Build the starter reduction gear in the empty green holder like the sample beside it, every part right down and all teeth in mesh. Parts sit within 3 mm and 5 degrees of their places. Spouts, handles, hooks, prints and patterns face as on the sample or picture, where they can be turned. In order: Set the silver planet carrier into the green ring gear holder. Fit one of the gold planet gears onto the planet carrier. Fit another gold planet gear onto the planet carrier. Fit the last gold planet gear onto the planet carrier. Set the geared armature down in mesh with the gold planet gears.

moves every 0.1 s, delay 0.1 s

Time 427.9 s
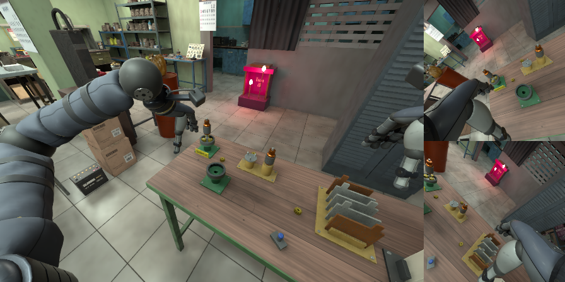C536 R585550304500600500534500594096t515488623i521606624m504606625r487607622l472604602e634533232 L483566346500600500466500406096t515512623i521394624m504394625r487393622l472396602e400550317

hold
B500500495
B500500482
L501500500 B500500465
R502500499 B500500449
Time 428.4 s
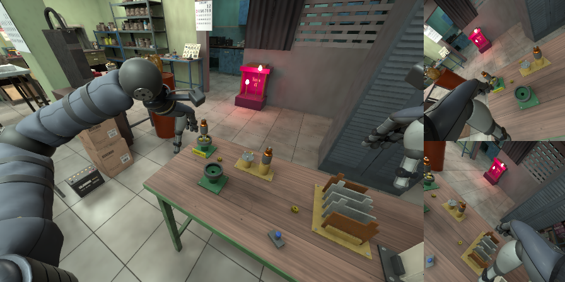C536 R585550304500600500534500594096t515488623i521606624m504606625r487607622l472604602e634533234 L483566346500600500466500406096t515512623i521394624m504394625r487393622l472396602e399550315

R503500498 L503500499 B500500439
B500500434
B500500434
B500500439
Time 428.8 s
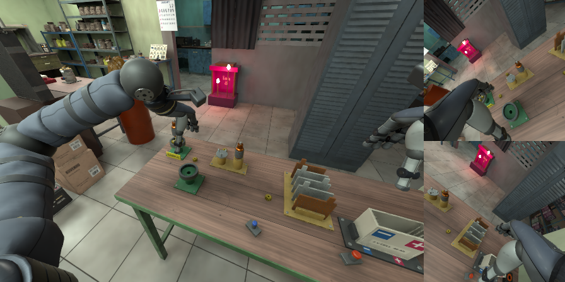C536 R585550304500600500534500594096t515488623i521606624m504606625r487607622l472604602e633533236 L483566346500600500466500406096t515512623i521394624m504394625r487393622l472396602e398550314

B500500449
B500500464
B500500480
R498500501 L498500500
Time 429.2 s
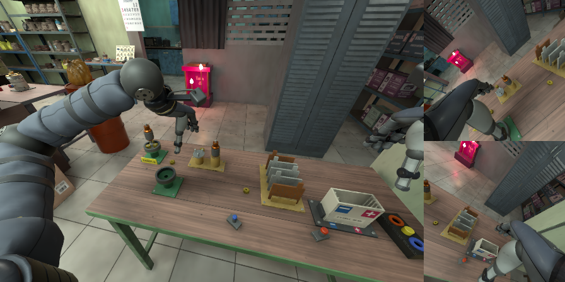C536 R585550304500600500534500594096t515488623i521606624m504606625r487607622l472604602e634533233 L483566346500600500466500406096t515512623i521394624m504394625r487393622l472396602e400550316

L497500500
R498500501
hold
hold
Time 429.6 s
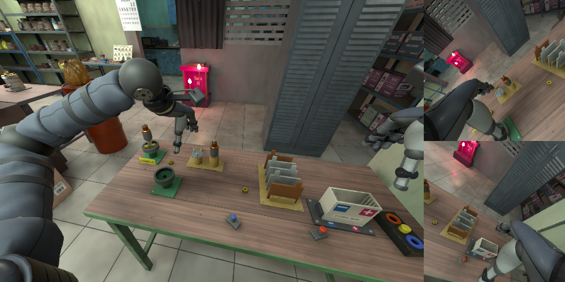C536 R585550304500600500534500594096t515488623i521606624m504606625r487607622l472604602e634533232 L483566346500600500466500406096t515512623i521394624m504394625r487393622l472396602e400550316

hold
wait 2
Li499500500m500507500r500502500
Li497500500m500533494r500520501l501508504
Li495500500m501555473r501551487l503537506
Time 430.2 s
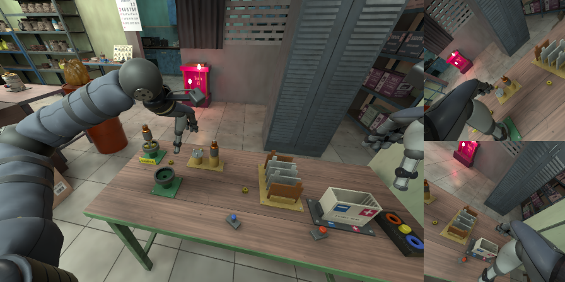C536 R585550304500600500534500594096t515488623i521606624m504606625r487607622l472604602e634533232 L483566346500600500466500406096t515512623i520394624m504399625r488395622l472396602e400550316

Lm502549457r502561457l507561486
Li497500500m502526462r502540448l506552460
Lm501508479r502514464l504525456
Lm500503492l500503475
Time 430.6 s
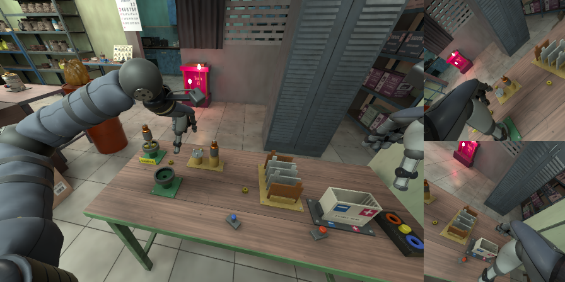C536 R585550304500600500534500594096t515488623i521606624m504606625r487607622l472604602e634533232 L483566346500600500466500406072t515512623i516395624m506456582r490460575l479461578e400550316

Lm500500495r500500498l500500492
L500501501500499500500t500496501i500508501r500499496l500499495
L500506510500496500500t500488501i500516501
L500513519500492500500t500487501i500515501m500500499
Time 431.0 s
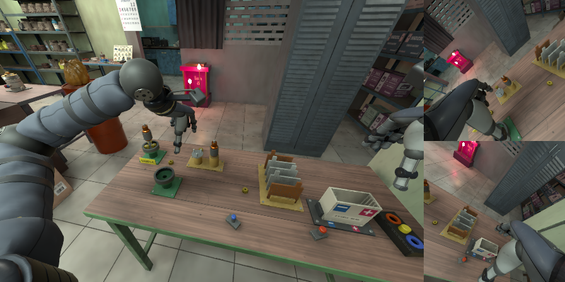C536 R585550304500600500534500594096t515488623i521606624m504606625r487607622l472604602e634533232 L483567347500600500467500406066t515510624i515401625m506456575r490460567l478461561e400550317

L500518526500487500500t500487500i500513500
L500520530500484500500t500488500i500511500
L500520529500483500500t500488500i500505500
L500519527501483500500t500495500i500504500
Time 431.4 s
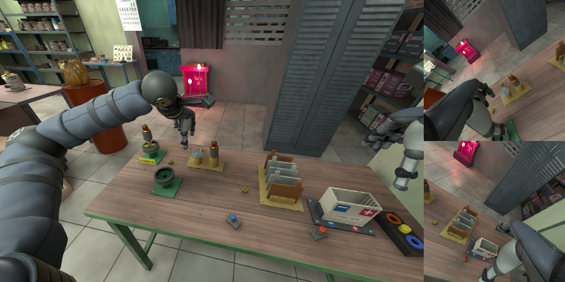C536 R585550304500600500534500594096t515488623i521606624m504606625r487607622l472604602e634533232 L483575358500600499487499401040t515492624i515418625m506456574r490460566l478461560e404553319

L500518525501483500500t500496500
L500518525500482500500i500504500
L500519525500482500500t500488499i501512499m500500498r500500498l501500498
L500520524501483501500t500498500i500503500m501500500r499500500l501500500
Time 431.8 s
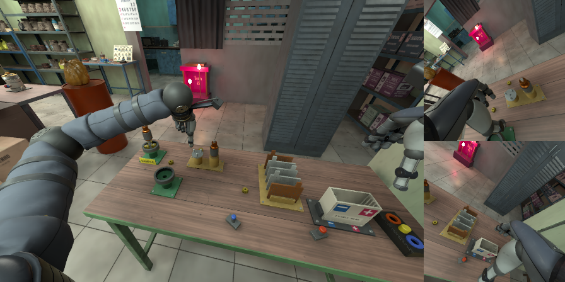C536 R585550304500600500534500594096t515488623i521606624m504606625r487607622l472604602e634533232 L483583370500600499513499401032t515487624i515422625m506456574r490460566l478461560e410556323

L500520524501483501500i500496500m500500501r500500501e515503508
L499522525500483500500m500500501e517504508
L500525525501483500500
L500530523501484500500t500501500
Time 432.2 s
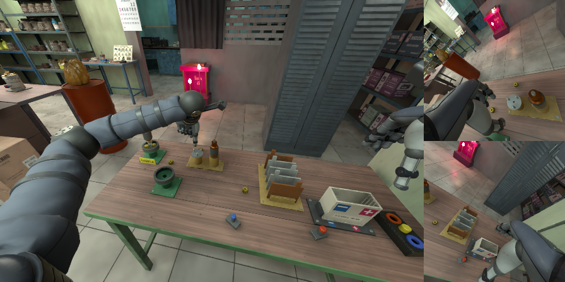C536 R585549304500600500534500594096t515488623i521606624m504606625r487607622l472604602e634532233 L483592381500600499538499408031t515485624i515421625m506456574r490460566l479461560e417558327

L500528516500489500500
L500523507500494500500
L500512501
hold
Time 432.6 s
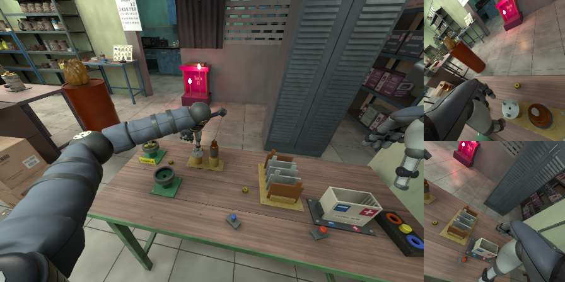C536 R585549304500600500534500594096t515488623i521606624m504606625r487607622l472604602e634532232 L483603386500600499551500414032t515485624i515421625m506456574r490460566l479461560e423563329

L500500500
L500500500
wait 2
L500512501500502500500
L501524503500504500500
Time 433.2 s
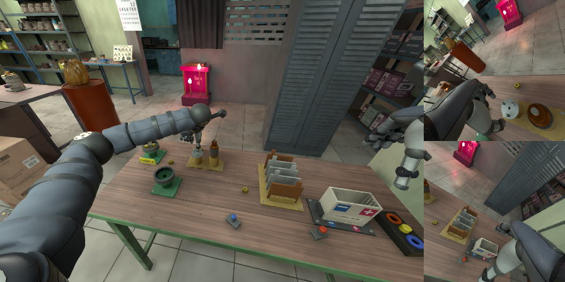C536 R585549304500600500534500594096t515488623i521606624m504606625r487607622l472604602e634532232 L483603386500600500551500414032t515485624i515421625m506456574r490460566l479461560e423564329

L500525503500503500500
L500517501
L500509499
hold
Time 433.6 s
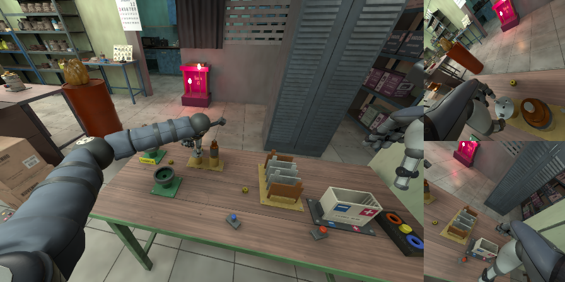C536 R585549304500600500534500594096t515488623i521606624m504606625r487607622l472604602e634532232 L483613387500600500548500412032t515485624i515421625m506456574r490460566l479461560e423568328

L500500500
hold
L500500500500501500500
L500500500
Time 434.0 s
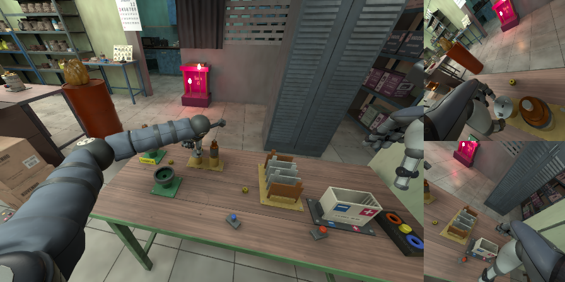C536 R585549304500600500534500594096t515488623i521606624m504606625r487607622l472604602e634532232 L483613387500600500548500412032t515485624i515421625m506456574r490460566l479461560e423568328

hold
hold
Lt500495500i500505500
L501500500500499500500
Lt500495500i500505500
